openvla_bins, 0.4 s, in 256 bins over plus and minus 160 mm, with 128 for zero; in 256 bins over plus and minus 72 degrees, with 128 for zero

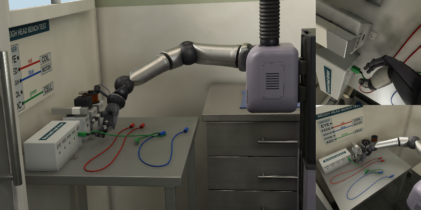R -215 74 1771, -55 30 -78, 11 95 29, 24, tips 12 21 104, 20 58 105, 5 57 105, -9 34 54. Base. Camera 1418, -5 -97 -23

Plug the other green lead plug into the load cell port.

158 109 129 164 81 120 74 128 128 128 128 128 128 128 128 128 128 128 128 128 128 128
